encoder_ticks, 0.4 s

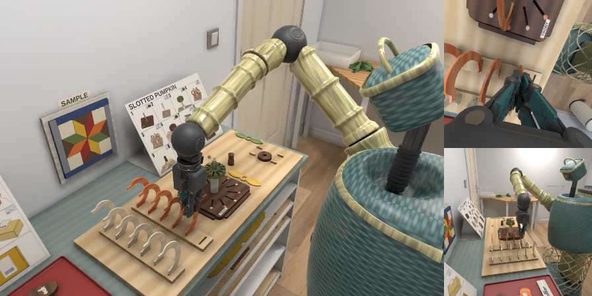R joints 128 11 72 112 -56 -69 -1, 520 175 125, 0 1 -100, -100 0 0, 3. Torso joints 461. Camera 37 721 803, 48 -69 -54, -82 -58 2
3510,2170,2873,3321,1410,1258,2037,3,461

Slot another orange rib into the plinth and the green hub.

3533,2176,2879,3315,1430,1246,2048,0,461
